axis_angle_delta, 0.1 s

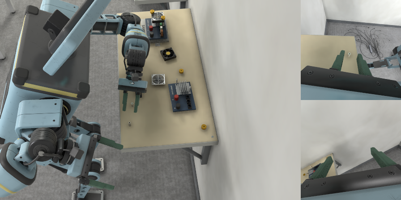R 289 -451 342, 85 -15 -51, -25 -96 -13, 110. L 331 -80 78, -20 -75 -63, -97 25 0, 36. Base. Camera 386 -881 1272, 2 57 -82, 100 -8 -3

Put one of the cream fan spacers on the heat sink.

right position: 0.0 0.0 0.0
left position: 0.0 0.0 0.0; rotation: -0.48 -0.21 0.85 0.2
base: 0.0 0.0 0.0
